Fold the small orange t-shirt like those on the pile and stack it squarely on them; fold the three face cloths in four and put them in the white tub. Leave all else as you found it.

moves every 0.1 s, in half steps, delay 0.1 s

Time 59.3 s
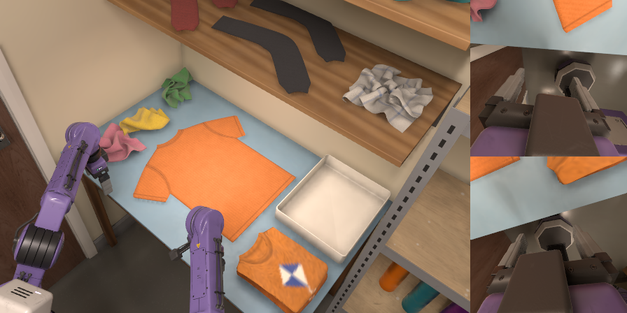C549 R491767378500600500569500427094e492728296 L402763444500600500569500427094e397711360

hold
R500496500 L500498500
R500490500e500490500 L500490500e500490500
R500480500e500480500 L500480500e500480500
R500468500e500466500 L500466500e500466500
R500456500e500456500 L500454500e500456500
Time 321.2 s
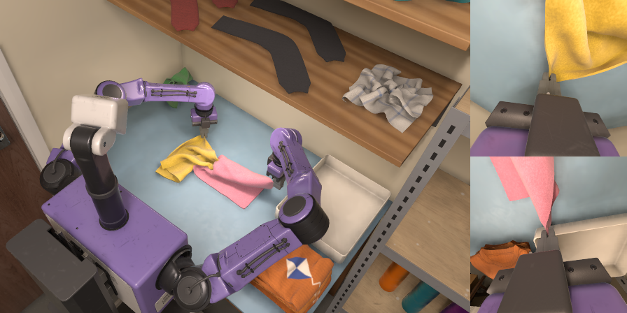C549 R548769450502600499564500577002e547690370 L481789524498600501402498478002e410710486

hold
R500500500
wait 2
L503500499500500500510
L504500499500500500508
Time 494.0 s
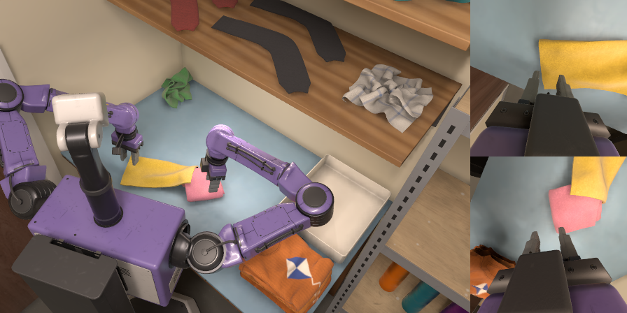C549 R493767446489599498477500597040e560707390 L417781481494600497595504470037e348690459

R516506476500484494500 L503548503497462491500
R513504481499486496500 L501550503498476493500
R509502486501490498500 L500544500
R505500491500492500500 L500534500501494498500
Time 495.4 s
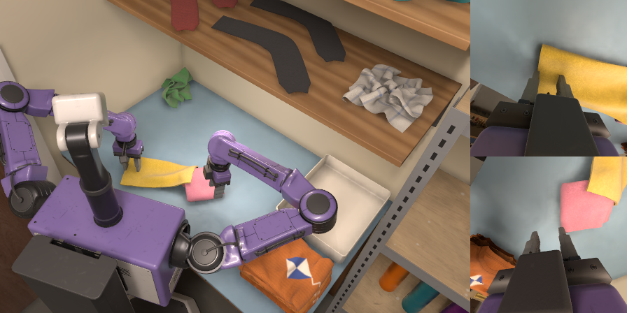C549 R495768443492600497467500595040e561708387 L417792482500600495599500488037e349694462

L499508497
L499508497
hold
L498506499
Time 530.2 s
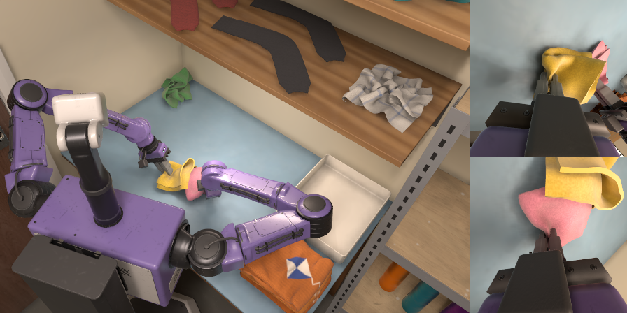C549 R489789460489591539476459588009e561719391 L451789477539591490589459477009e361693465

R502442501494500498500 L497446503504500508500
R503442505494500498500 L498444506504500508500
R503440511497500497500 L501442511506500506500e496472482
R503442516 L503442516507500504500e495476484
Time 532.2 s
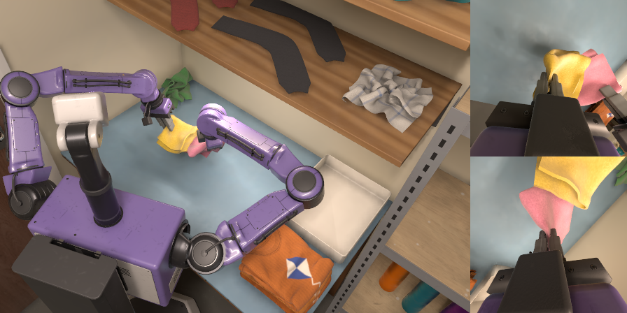C549 R491750479498592539476462589009e552700400 L453750498529595508592475470009e365679457

hold
hold
L501498503501500503500e501506504
Le499506504
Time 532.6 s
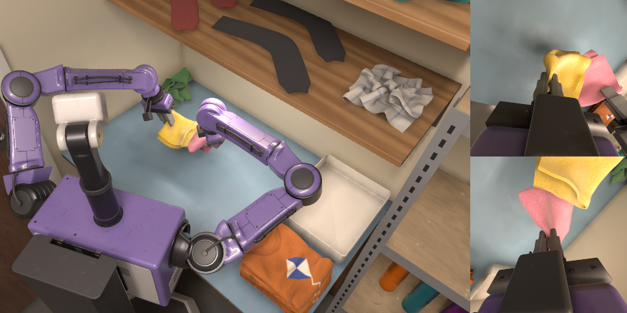C549 R491748481499592539477462589009e552700401 L454749500528595509592475470009e365679457

hold
hold
hold
R500500500
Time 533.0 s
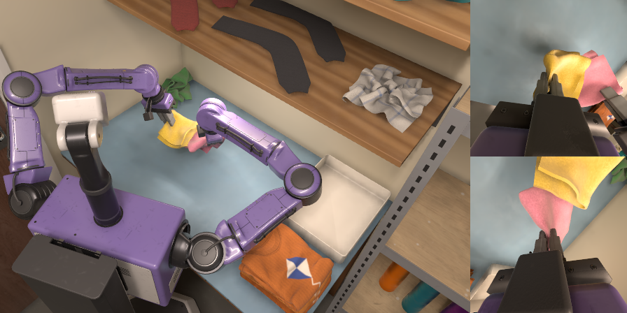C549 R491748481499592539477462589009e552700401 L454749500528596509592476470009e365680457

R499500502 L497500501
R497500509 L497500509
R496500520501500498500 L494500519502500501500
R490500537 L488500536504500501500
R485502552 L483500551
R480502567499498497500 L478502566506498502500
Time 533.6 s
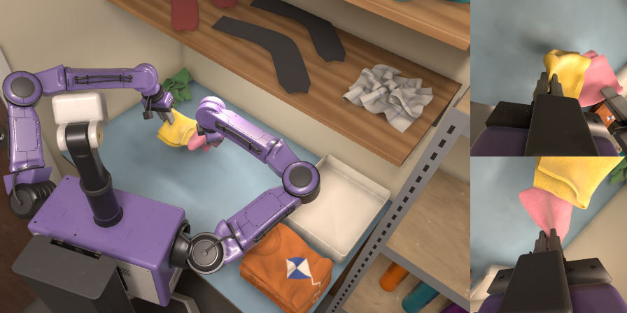C549 R490749485499592539476462589009e549699405 L453749503528596510592477469009e365681458

R476502576 L475504576
R476502583501498496500e451506559 L475504580505498504500
R476502585e446510560 L475502582507498504500
R475502587501498496500e442514561 L475502582507498504500
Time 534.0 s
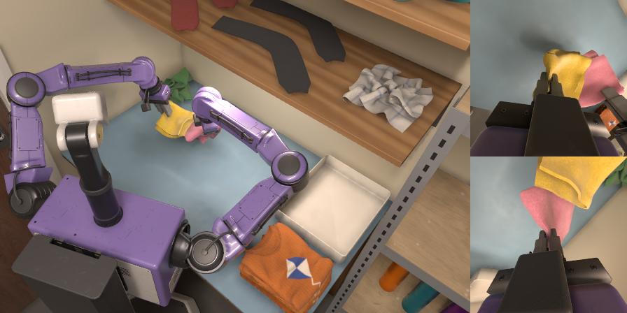C549 R487749497500592538475463589009e541700414 L449749515527596512593478470009e367684461

R475502587501498496500 L475500582508498503500
R473502586501498496500 L472500583508498503500
R475502582 L473502582508496503500
R476502576501498496500 L475502576
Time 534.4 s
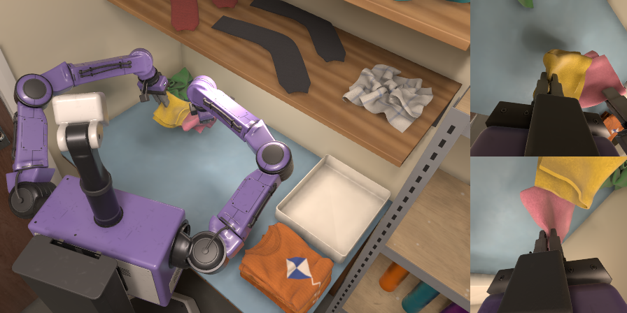C549 R483749510502592538473464589009e531702423 L445749528525595515593480470009e369688464

R480500565 L479502563506498502500
R485500550 L486500548
R491500533 L490500530
L494498517
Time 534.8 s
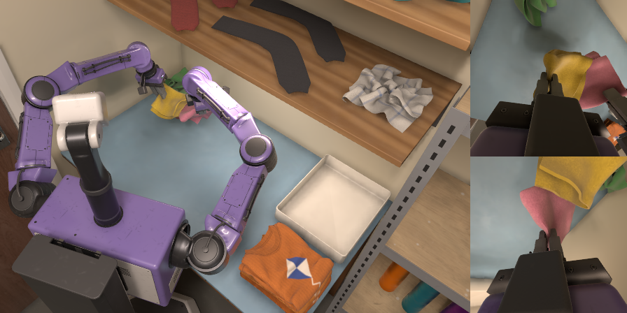C549 R479750520503592538472464589009e523703428 L442750538525595518594481471009e372691466

L497498508501498503500
hold
hold
hold
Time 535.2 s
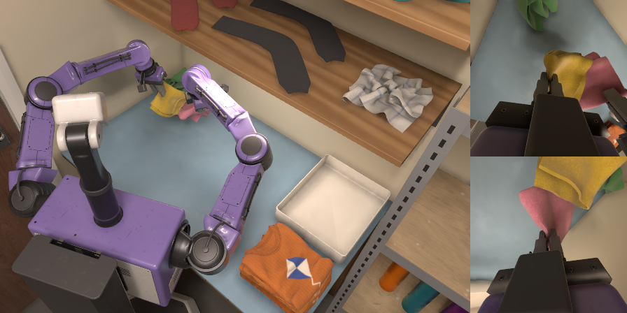C549 R479750521503592539472463589009e522703429 L441750539524595518594482471009e373691466

hold
Le492510506
Re501506503 Le486520510
Le481530513
Le480536515
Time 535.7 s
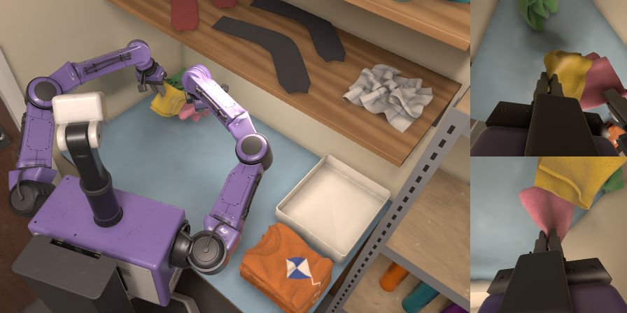C549 R479750521503592539472463589009e522704429 L441749539524595518594482471009e371694467

Le483536513
R500500500
hold
hold
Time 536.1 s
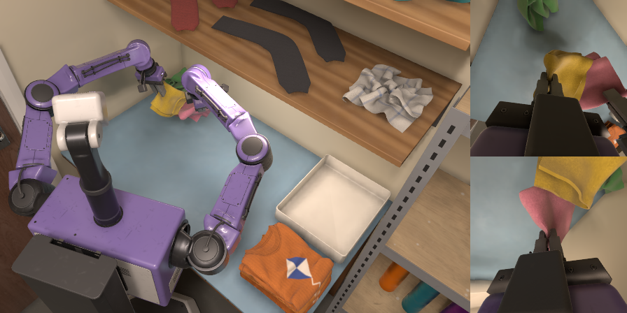C549 R479750522503592539472463589009e522704429 L441750539524595518594482471009e369698469

hold
hold
hold
B500500497
B501500488
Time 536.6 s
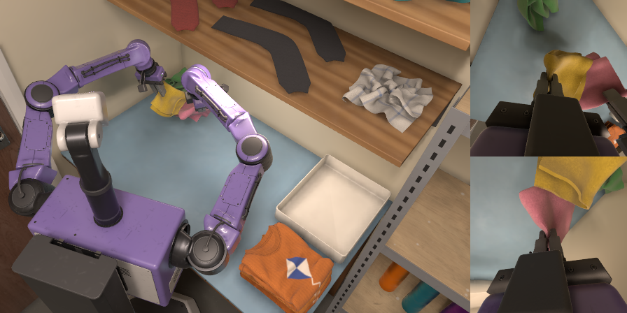C549 R479750522503592539473463589009e522704429 L441750539524595518594482471009e369698469

B501500476
R504500499 L504500499 B501500464
B502500453
R505498497 L505498497 B503500443
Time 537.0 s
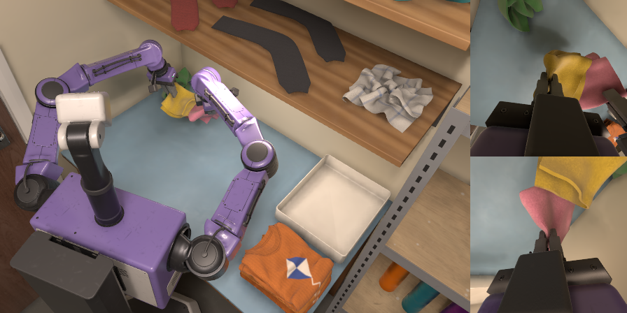C549 R494750516507592538481463591009e528704420 L458750538526595516591482463009e380698475

B503500436
R503500497 L503500499502502501500 B503500430
B504500425
B504500421
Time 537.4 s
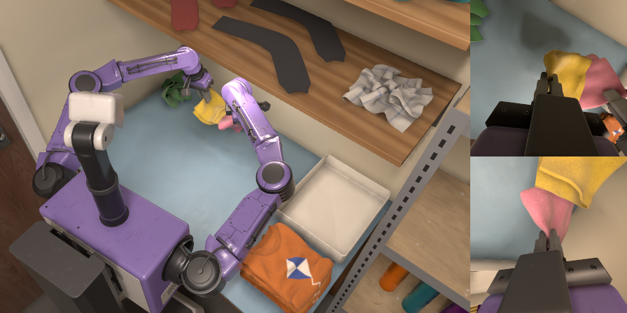C549 R524750501514592536500463593009e538704400 L493750529528595511581482445009e404698484

R503500499500502500500 L503498499500502500500 B503500420
B503500422
B504500425
R498498499 B504500430
